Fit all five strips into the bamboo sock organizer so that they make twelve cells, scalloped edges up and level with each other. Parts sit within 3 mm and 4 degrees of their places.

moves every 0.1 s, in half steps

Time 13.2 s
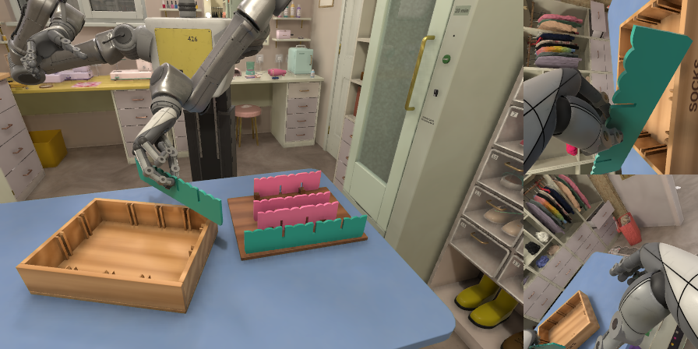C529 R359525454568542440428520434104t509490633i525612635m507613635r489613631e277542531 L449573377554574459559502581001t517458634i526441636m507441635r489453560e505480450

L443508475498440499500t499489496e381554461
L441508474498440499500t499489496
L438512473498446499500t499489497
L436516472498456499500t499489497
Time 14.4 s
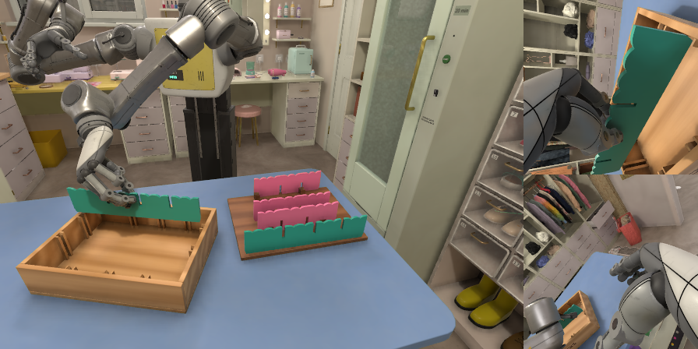C529 R359525454568542440428520434104t509490633i525612635m507613635r489613631e277542531 L430579370568573489514503599001t517458634i526441636m507441635r489453560e467499444

Lt499489496
L506498501t499489497
Lt499489497
Lt499489496
Lt499489496
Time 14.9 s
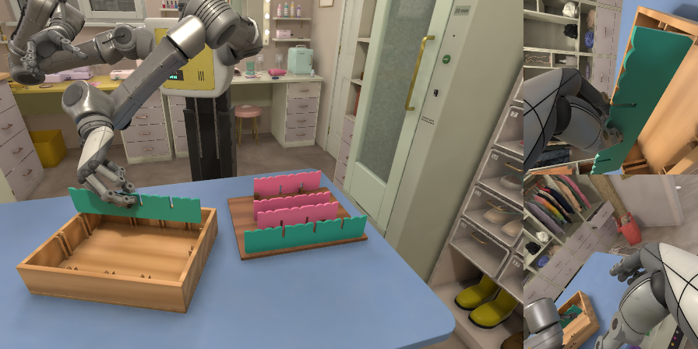C529 R359525454568542440428520434104t509490633i525612635m507613635r489613631e277542531 L431579369568573489514503599001t517458634i526441636m507441635r489453560e467499443

Lt499489496
L503498504t498489496
L505504504t498489496
L506510505497500501500t498489496
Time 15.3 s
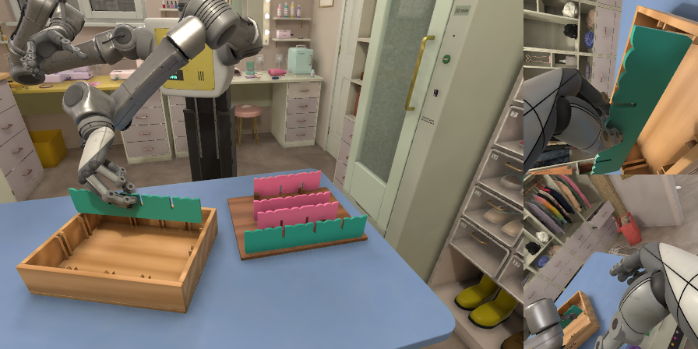C529 R359525454568542440428520434104t509490633i525612635m507613635r489613631e277542531 L431579370568573488514503599001t517458634i526441636m507441635r489453560e468499443

L505514504t498489496
L503516504t498489496
L501522503t498490496e483518499
L504524502t498490496e483518499
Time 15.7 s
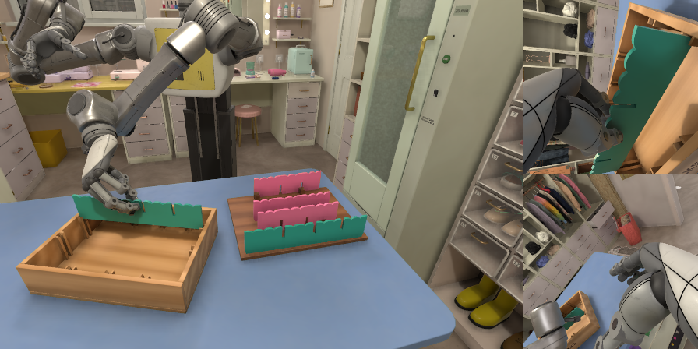C529 R359525454568542440428520434104t509490633i525612635m507613635r489613631e277542531 L431583370567573488514504599001t517458634i526441636m507441635r489453560e467501443

Lt498489497e492514498
L503502504t498489497
Lt498489497
L501498503t498489496
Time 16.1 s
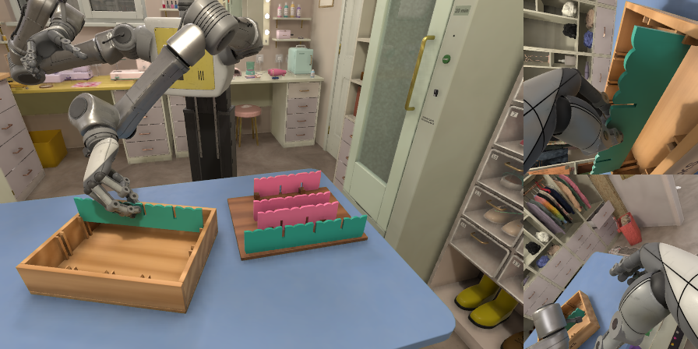C529 R359525454568542440428520434104t509490633i525612635m507613635r489613631e277542531 L431585370567573488514504599001t517458634i526442636m507441635r489453560e467502443

L501500503t498489496
L502512501t498489496
L502524501t498489496
L502534501t498489497
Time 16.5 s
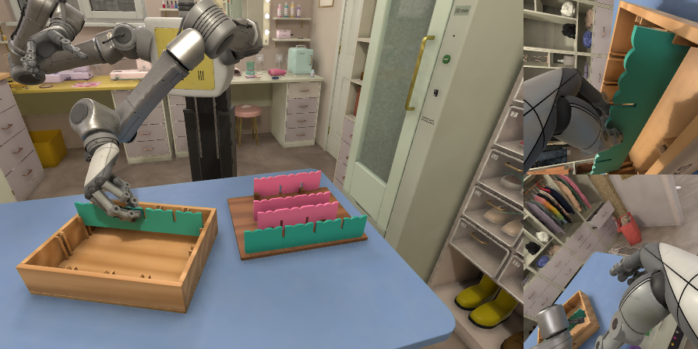C529 R359525454568542440428520434104t509490633i525612635m507613635r489613631e277542531 L431589370567573488514504599001t517458634i526442636m507441635r489453560e466504443

L503536504t498489497
L503532504t498489496
L501528503t498489496
L501520503t498489496
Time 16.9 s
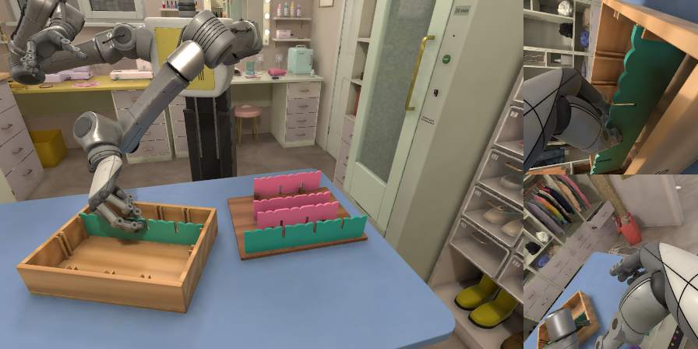C529 R359525454568542440428520434104t509490633i525612635m507613635r489613631e277542531 L431596370567573488514504599001t517458634i526442636m507441635r489453560e465510442

L504512502t498489496
L504504502t498489496
Lt498489496
Lt498489497
Lt498489497
Lt498492497i499504498m500503498
Lt500498499i500501499m500501499
Lt500501500i500499500m500499500
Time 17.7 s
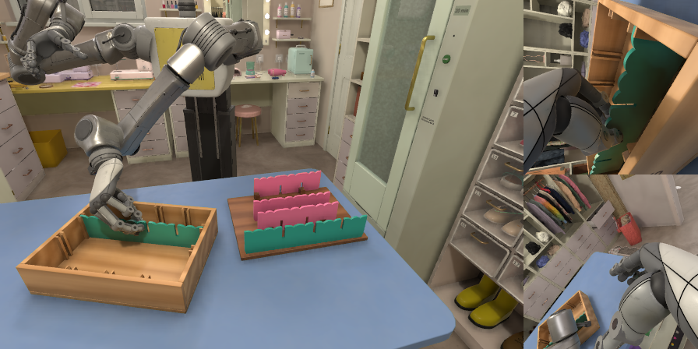C529 R359525454568542440428520434104t509490633i525612635m507613635r489613631e277542531 L431597370567573488514504599002t517459634i526441635m507440635r489453560e465512442

hold
Lt500501500i500499500m500499500
Li500499500m500499500
Lt500503499i500497500m500497500
Lt499505500i500494500m500495500r500502503
Lt499504500r500503507
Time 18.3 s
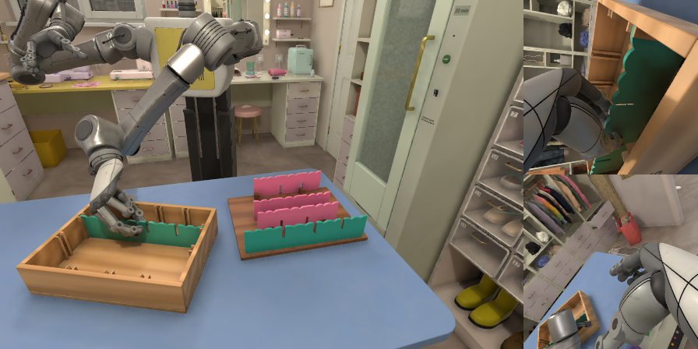C529 R359525454568542440428520434104t509490633i525612635m507613635r489613631e277542531 L431597370567573488514504599011t516463634i526436636m507436635r489455562e465512442

Li499497500r500503507
L502496501r500501506
L502484501r500500504
L503468504r500500503e497480501
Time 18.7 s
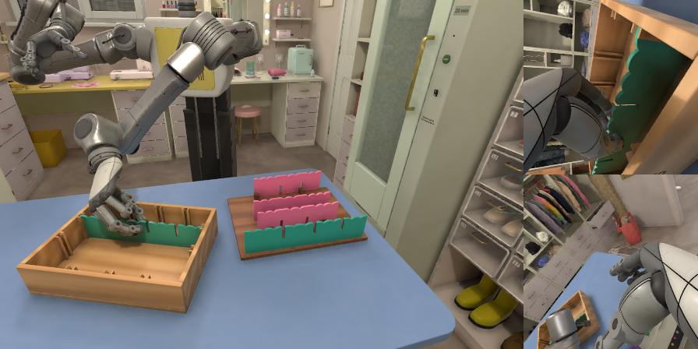C529 R359525454568542440428520434104t509490633i525612635m507613635r489613631e277542531 L431595369567573488514504599014t516464634i525434636m507434635r489457570e465511442

L503442504e501460503
L512422503500498500500e512448503
L546426502500496500500e539448501
L584442500500492500500e560452500
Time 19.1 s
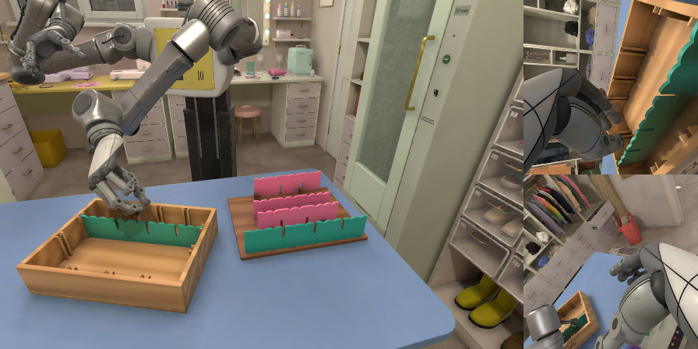C529 R359525454568542440428520433104t509490633i525612635m507613635r489613631e277542531 L437581370567573489512504599014t516465634i525434636m507434635r489457571e470500443

L607464498502488501500e572464501
L614474498503486499500e572474503
L615484499503486499500e569482504
L615490501503486499500e568488506
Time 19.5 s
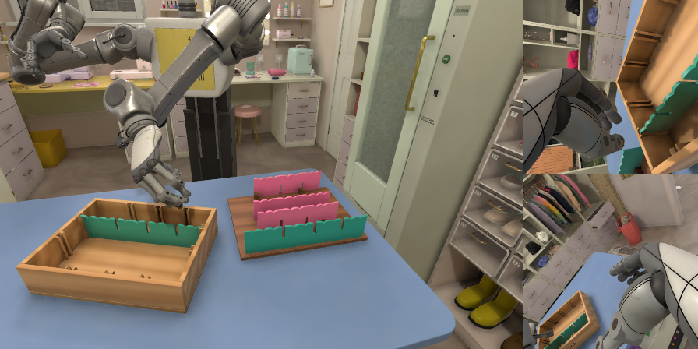C529 R359525454568542440428520433104t509490633i525612635m507613635r489613631e277542531 L457577369568573495504503600014t516465634i525434636m507434635r489457571e486493444

L615494501502484501500e565494507
L615498499502484501500e563498508
L615500499501486498500e566506509
L615502499501486498500e575524509
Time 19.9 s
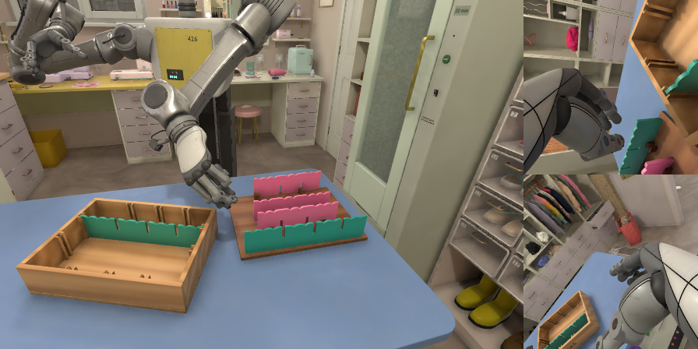C529 R359525454568542440428520434104t509490633i525612635m507613635r489613631e276542531 L481577369568573503494502600014t516465634i525434636m507434635r489457571e501491446

L615506499502486501500
L615510499502486501500
L613512500500486500500
L608516500500486500500
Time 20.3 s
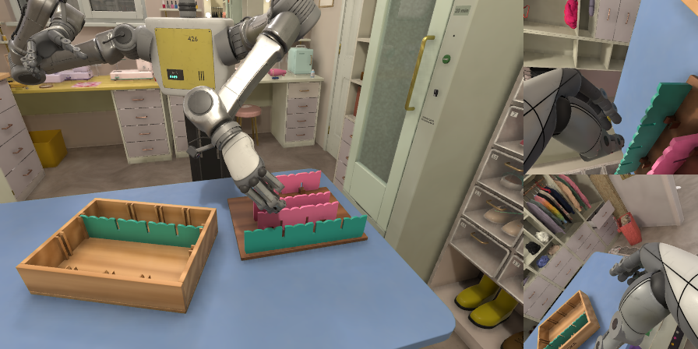C529 R359525454568542440428520434104t509490633i525612635m507613635r489613631e276542531 L507579369567573512482501598014t516465634i525434636m507434635r489457571e516495449

L595524501502490501500e545530512
L577528501500494500500e538536509
L548526501
L523520502
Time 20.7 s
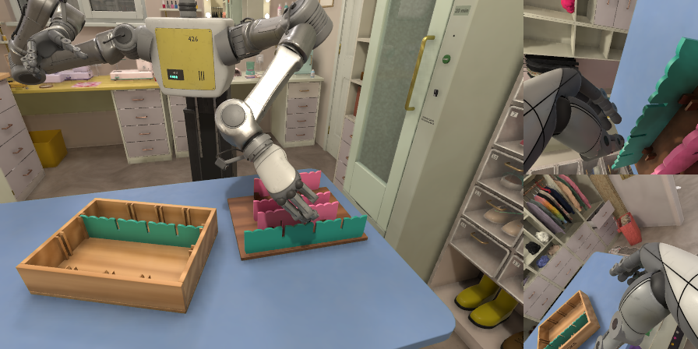C529 R360524454568542440428520434104t509490633i525612635m507613635r489613631e276542531 L521585369566573515478500598014t516465634i525434636m507434635r489457571e524500451

hold
hold
hold
L501500503
hold
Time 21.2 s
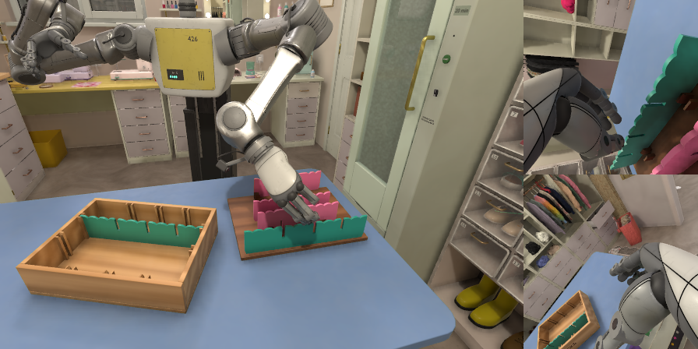C529 R359525454568542440428520434104t509490633i525612635m507613635r489613631e276542531 L521586369566573514478501598014t516465634i525434636m507434635r489457571e525501451

hold
hold
L498498504
hold
hold
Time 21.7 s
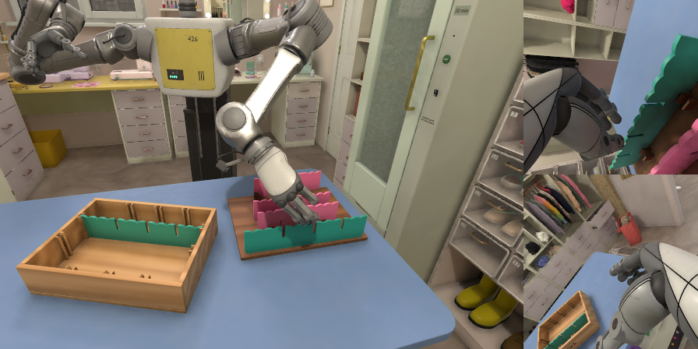C529 R359525454568542440428520434104t509490633i525612635m507613635r489613631e276542531 L521586369567573514478501598014t516465634i525434636m507434635r489457571e525501451

L502502501
L502514501503500499500
L499530502
L499538502
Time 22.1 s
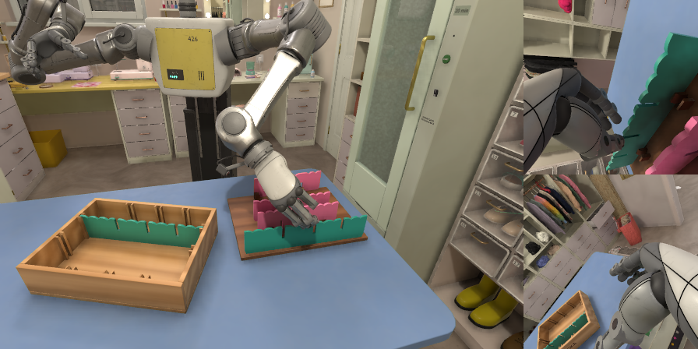C529 R359525454568542440428520434104t509490633i525612635m507613635r489613631e276542531 L521589369567573515478499598014t516465634i525434636m507434635r489457571e523504450

L501538503
L501530503
L501520503
L501510503
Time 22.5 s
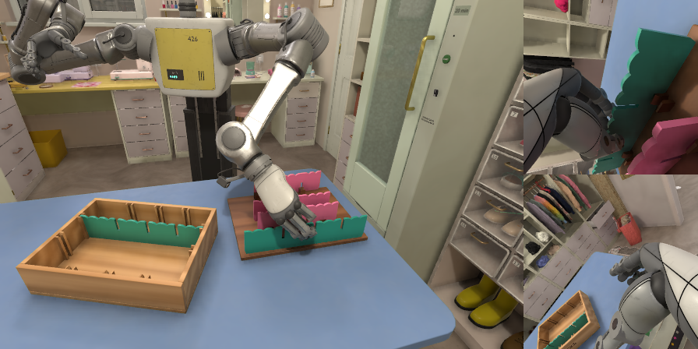C529 R359525454568542440428520434104t509490633i525612635m507613635r489613631e276542531 L521596369567573515478499598014t516465634i525434636m507434635r489457571e523508449

hold
hold
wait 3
L502496501
hold
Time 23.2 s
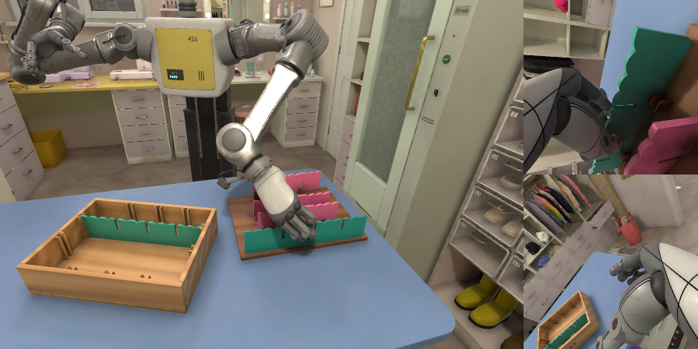C529 R359525454568542440428520434104t509490633i525612635m507613635r489613631e276542531 L521596369567573515478500598014t516465634i525434636m507434635r489457571e523509449

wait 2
Lt501497500i500504500m500503500
Lt501495500i500505500m500504500
Li500506500m500505500
Lt501496500i500506500m500505500
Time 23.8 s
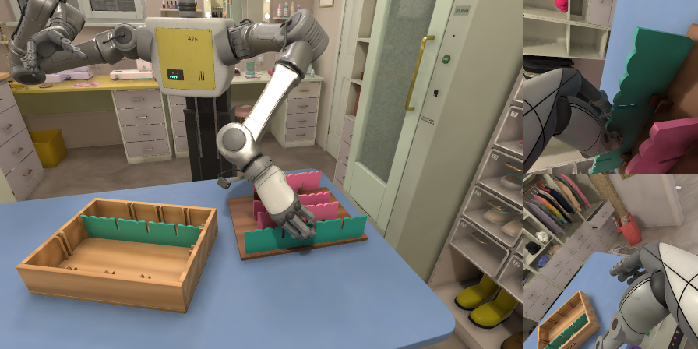C529 R359525454568542440428520434104t509490633i525612635m507613635r489613631e276542531 L521596369567573515478500598006t517460634i525439636m507438635r489457571e523509449

Lt501496500i500506500m500505500
Lt500501500i500502499m500505500
Lt500497499i500503499m500501500
Lt501492497i499504498m500501498r500500499
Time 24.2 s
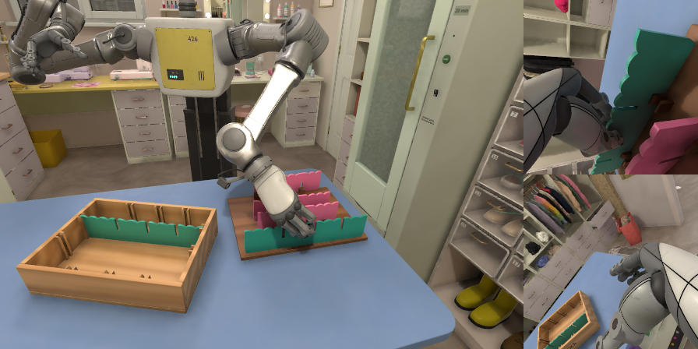C529 R359525454568542440428520434104t509490633i525612635m507613635r489613631e276542531 L521596369567573515478500598003t517461635i526442636m507442636r489457571e523509449

L501498503t502487496i499505498m499502498r500500497
Lt501487496i498506498m499504498
L501490503t501488496r500500497
L501478503t501489497m500505498r500500497
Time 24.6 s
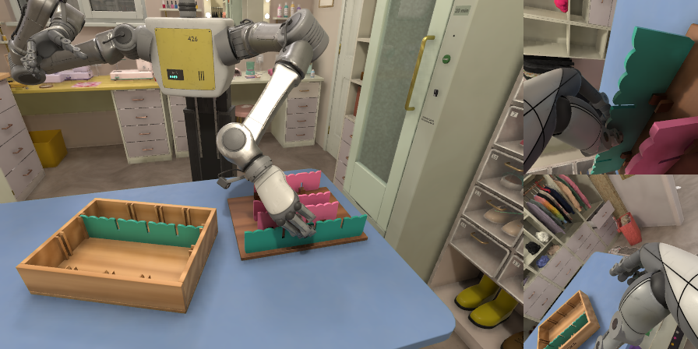C529 R359525454568542440428520434104t509490633i525612635m507613635r489613631e276542531 L521596369567573515478500598001t517459634i525442636m506441635r489457568e523508449

L499460502t501489496r500500497e497478501
L499442502t501489496r500500497e500466504
L499428502t501489496r500499497e505460509
L501422503t501489496r500499497e506456512
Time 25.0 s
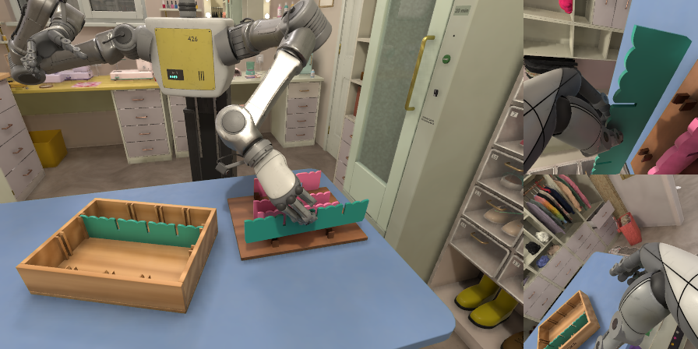C529 R359525454568542440428520434104t509490633i525612635m507613635r489613631e276542531 L521585369567573515478500598001t517459634i525442636m507442635r489456564e524501451

L501432503t501489496
L501454503t501489496r500499498
L501476503t500489496
Lt500489497r500499499
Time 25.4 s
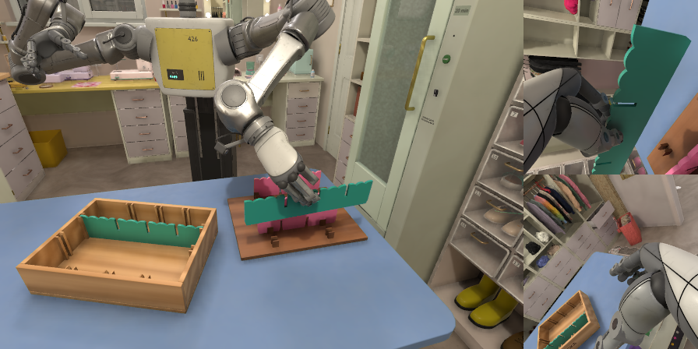C529 R359525454568542440428520434104t509490633i525612635m507613635r489613631e277542531 L521575369567573515478500598001t517459634i525442636m507442635r489455561e526495453

L502496501t500489497r499498499
Lt500489496
Lt500489496
L490496502t500489496
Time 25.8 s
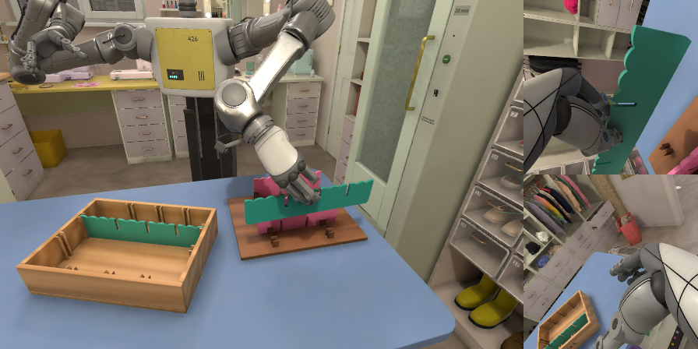C529 R359525454568542440428520434104t509490633i525612635m507613635r489613631e276542531 L521575369567573515478500598001t517459634i525442636m507442635r489453560e526495453

L474492499t500489496
L448490493500504500500t500490496
L421488489498508499500t500490496e452500480
L402486487497510501500t500489497e440498476
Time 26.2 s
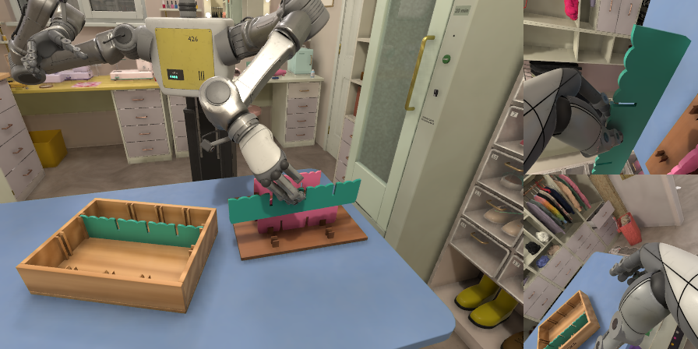C529 R360525454568542440428520434104t509490633i525612635m507613635r489613631e277542531 L511574367567573513481500598001t517459634i525442636m507442635r488453560e520495450

L395486488497514501500t500489497e439502475
L393490487497516501500t500489497e436504476
L393494487497516501500t500489496
L394496485496516500500t500489496
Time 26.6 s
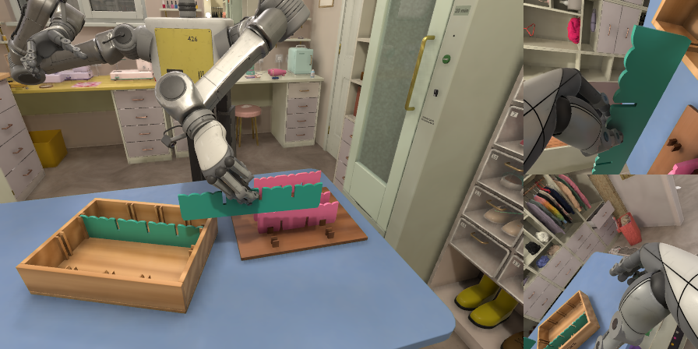C529 R359525454568542440428520434104t509490633i525612635m507613635r489613631e276542531 L488572363568573505491502600001t517459634i525442636m507442635r488453560e507495446

L394498485496516500500t500489496
L393498487497516501500t500489496e426516483
L395500488497516501500t500489496e423514486
L393500487496516503500t500489496e426518489
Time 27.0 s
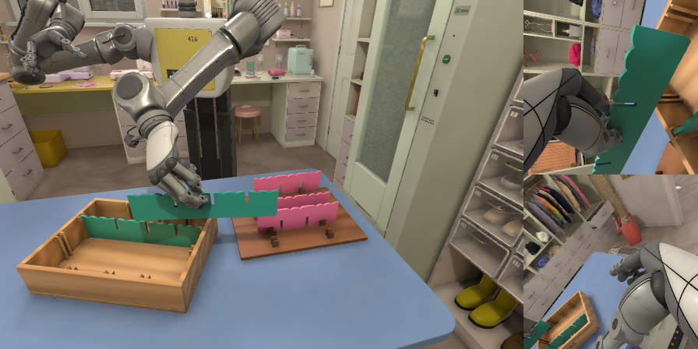C529 R359525454568542440428520434104t509490633i525612635m507613635r489613631e276542531 L466572360568573496503504600001t517459634i525442636m507442635r488453560e493497443

L396504486496516503500t500490497e425524491
L396508486497516501500t500490497
L396512486496516500500t500490497
L404516488495514502500t500489496
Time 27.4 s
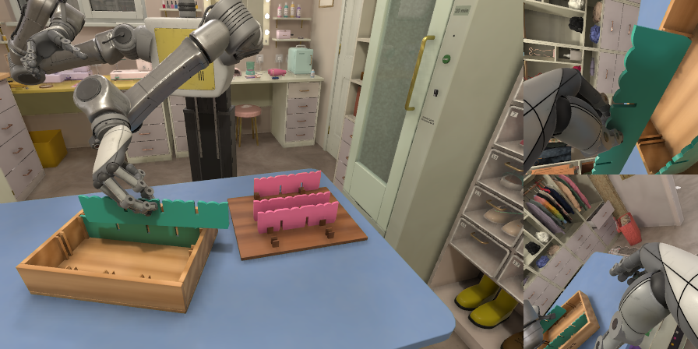C529 R359525454568542440428520434104t509490633i525612635m507613635r489613631e276542531 L443574356567574487513505599001t517459634i525442636m507442635r488453560e477503442

L420518491497510501500t499489496
L443518493t499489496
L466516497t499490497e451528506
L485510499497502501500t499490497
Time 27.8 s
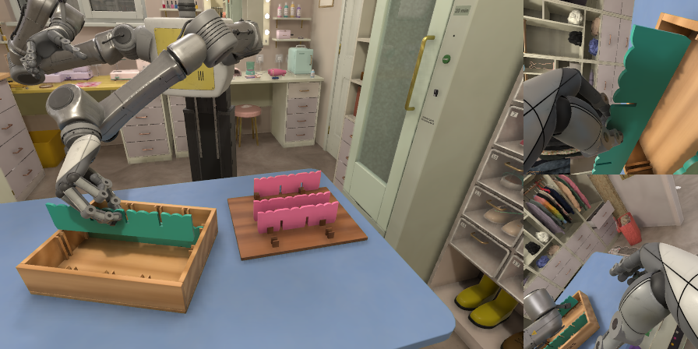C529 R359525454568542440428520434104t509490633i525612635m507613635r489613631e277542531 L429578354566574484517506598001t517459634i525442636m507442635r488453560e465510442

Lt499490497
Lt499489496
Lt499489496
Lt499489496
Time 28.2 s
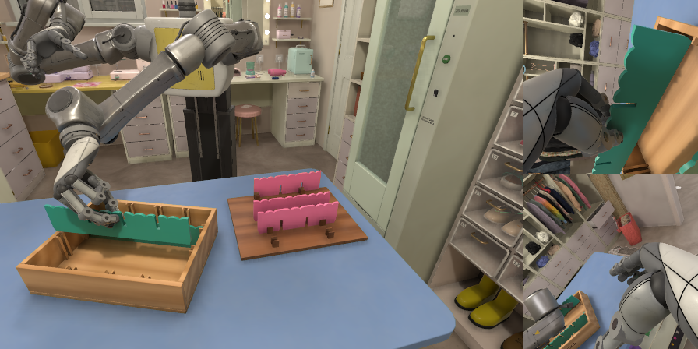C529 R359525454568542440428520434104t509490633i525612635m507613635r489613631e277542531 L429578354565574483518507598001t517459634i525442636m507442635r488453560e465510443

Lt499490497
Lt499490497
Lt499490497
Lt499489496m500505497
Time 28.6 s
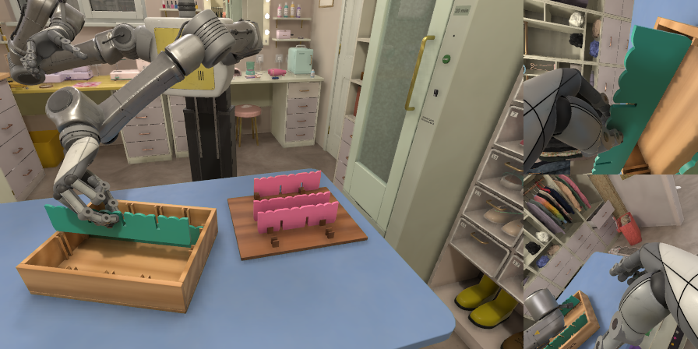C529 R359525454568542440428520434104t509490633i525612635m507613635r489613631e277542531 L429578354565574482518507598001t517459634i525442636m507442635r488453560e465510443

Lt499489496
Lt499489497
Lt499490497m499504498
L503498504t499489497
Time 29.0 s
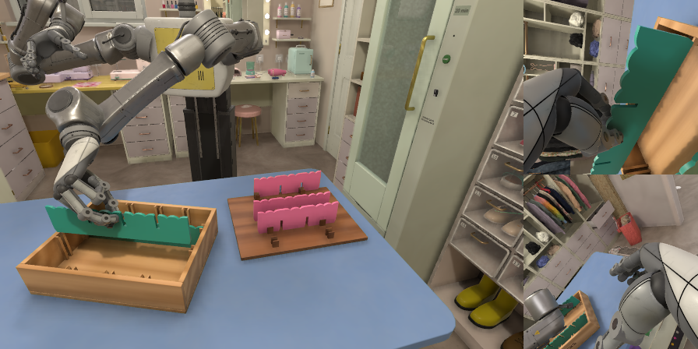C529 R359525454568542440428520434104t509490633i525612635m507613635r489613631e277542531 L429578354565574482518507598001t517459634i525442636m507442635r488453560e465510443

L505504503502500501500t499489496
L505510503503500504500t499489497
L505516503t499489497
L504518502t499490497
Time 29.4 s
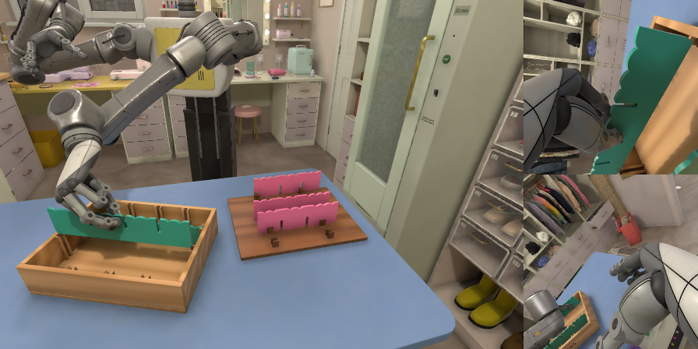C529 R359525454568542440428520434104t509490633i525612635m507613635r489613631e277542531 L429581354564575483518506598001t517459635i525442636m507442635r488453560e465511442

L503520504t499489496
L503520504t499489496
L503514504t498490496
Lt498490496
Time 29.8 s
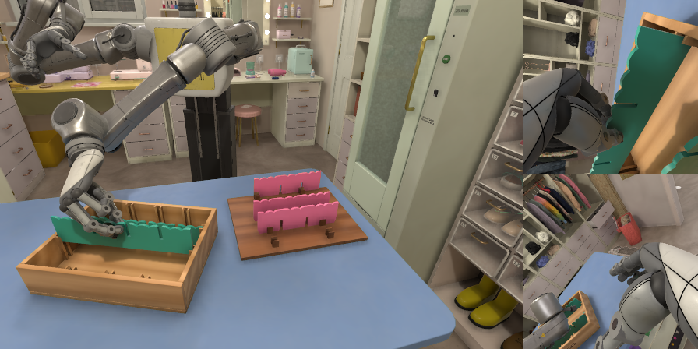C529 R359525454568542440428520434104t509490633i525612635m507613635r489613631e277542531 L429585354564575483518506598001t517459634i525442636m507442635r488453560e465514442

Lt498490496
Lt498489497
L504500502t498489497
L502510501502500501500t498489497
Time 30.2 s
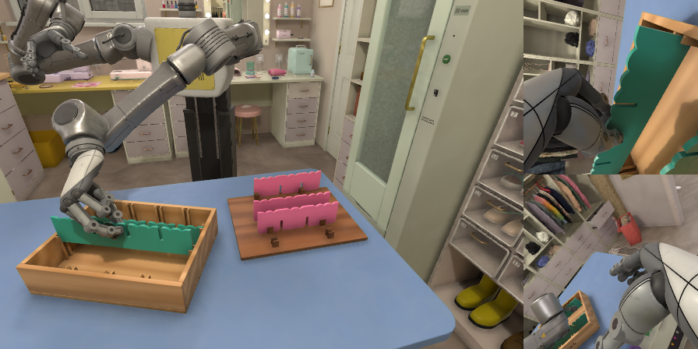C529 R359525454568542440428520434104t509490633i525612635m507613635r489613631e277542531 L429585354564575483518506598001t517459634i525442636m507442635r488453560e465515442

L502522501503498499500t498489496
L501530503t498489496
L501534503500500500500t498490496
L503532504t498490496
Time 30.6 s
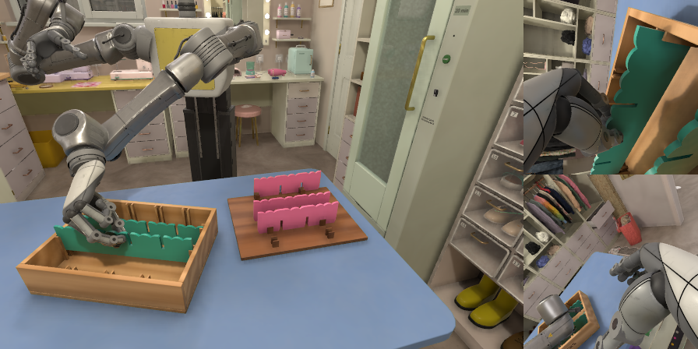C529 R359525454568542440428520434104t509490633i525612635m507613635r489613631e277542531 L429592353565575485517505598001t517459634i525442636m507442635r488453560e463520443

L503528504t498490496
L503520504t498489496
L503512504t498489497
L504504502t498489497
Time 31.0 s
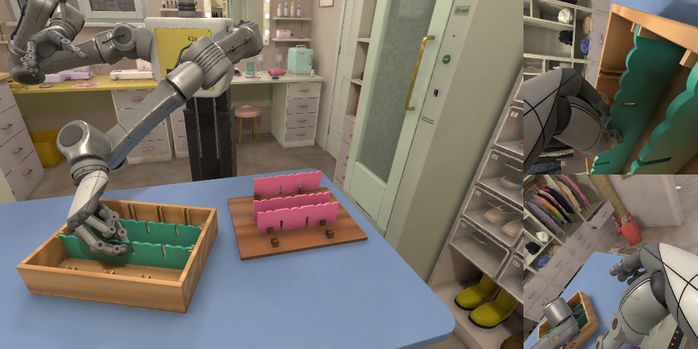C529 R359525454568542440428520434104t509490633i525612635m507613635r489613631e277542531 L429597354565575485518505598001t517459634i525442636m507442635r488453560e462524443

Lt498489497
Lt498489496
Lt497489496
Lt498492497i499505498m500503498
Lt499497499i500502499m500501499
Lt500501500i500499500m500499500
hold
Lt500501500i500499500m500499500
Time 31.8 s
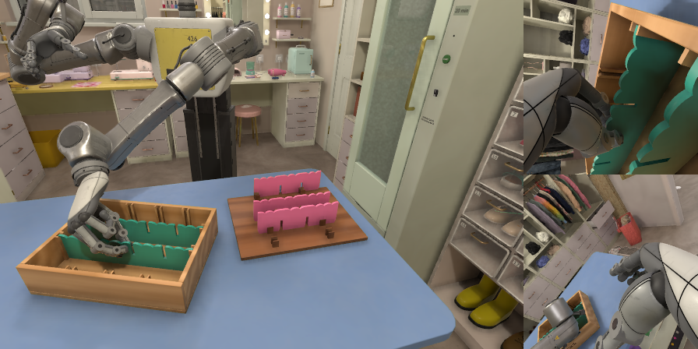C529 R359525454568542440428520434104t509490633i525612635m507613635r489613631e277542531 L429597353565575485518505598004t517461634i525441636m507440635r488453560e462524443

Li500499500m500499500
Lt500503500i500497500m500497500
Lt499505500i500493500m500495500r500501503
Lt499504500r501503507
Lt500501500i500496500m500497501r501503507
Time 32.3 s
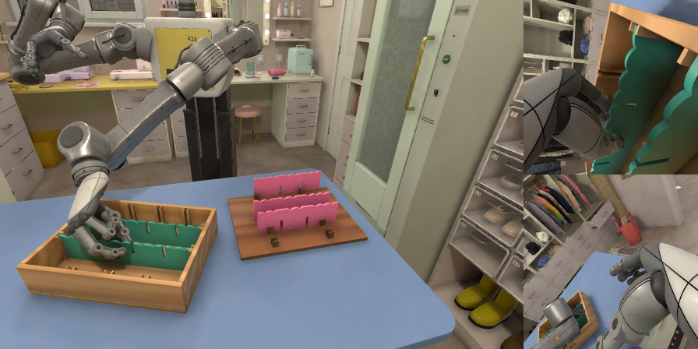C529 R359525454568542440428520434104t509490633i525612635m507613635r489613631e277542531 L429597353565575485518505598013t516465634i525435636m507436635r489455563e462524443

L503496504r500502507
L503486504e493492501
L503470504r500500503
L503444504
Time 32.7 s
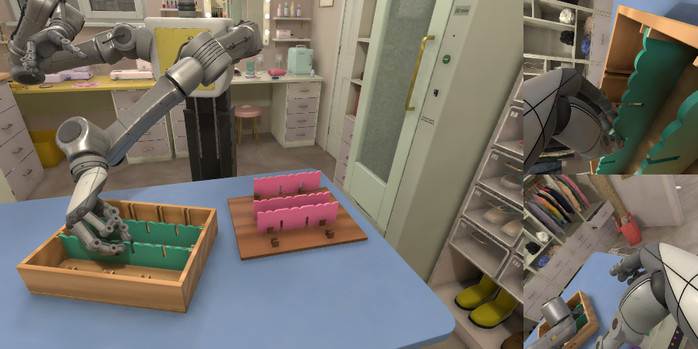C529 R359525454568542440428520434104t509490633i525612635m507613635r489613631e277542531 L429593354565575485518505598014t516464634i525434636m507435636r489457571e462521443

L510426507502500501500
L536426526501498507500
L567442550502494514500i500501500e597422491
L589460564505490522500e622424500
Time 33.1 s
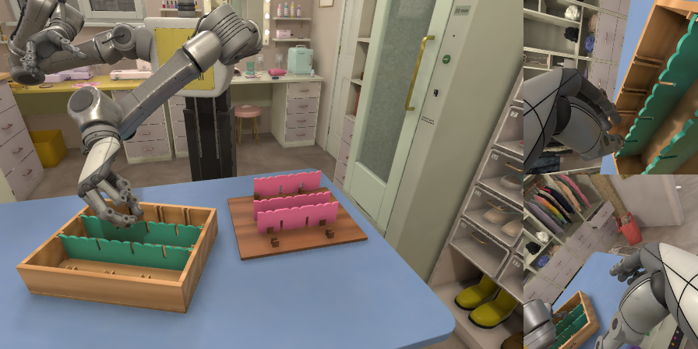C529 R359525454568542440428520433104t509490633i525612635m507613635r489613631e277542531 L437580360560579486515506599014t516464634i525434636m507435636r489456571e475507441

L595472569506488529500
L595482569506486534500
L595486569506484534500
L597492570506484534500e636478540
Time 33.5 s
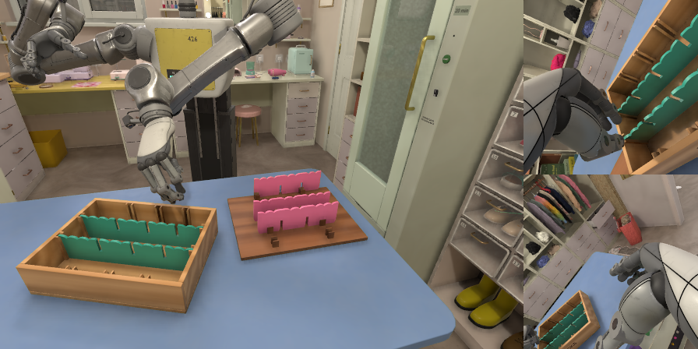C529 R359525454568542440428520433104t509490633i525612635m507613635r489613631e276542531 L456577374541591493505505600013t516464634i525435636m507435636r489456571e505497445

L599494571505486536500e635484551
L599496571503486535500e635492561
L599498571503486535500e628498571
L599500571502486534500
